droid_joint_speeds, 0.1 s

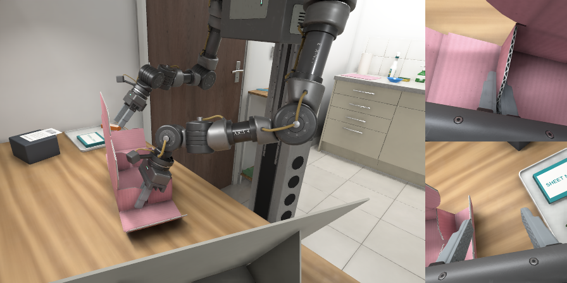R joints 3 17 -23 106 -9 -64 36, 519 -202 136, 63 9 -77, 7 -100 -6, 70. L joints 12 13 -39 80 1 -61 42, 523 164 18, 47 1 -88, 3 -100 0, 3. Torso joints 945. Base. Camera 611 764 468, -42 -82 -40, -90 43 6

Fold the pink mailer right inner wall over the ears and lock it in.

[-0.01, -0.05, -0.12, -0.73, 0.14, 0.80, -0.16, 0.36, -0.01, 0.00, 0.00, -0.02, 0.00, 0.04, 0.00, 1.00, 0.011, 0.000, 0.000, 0.00]
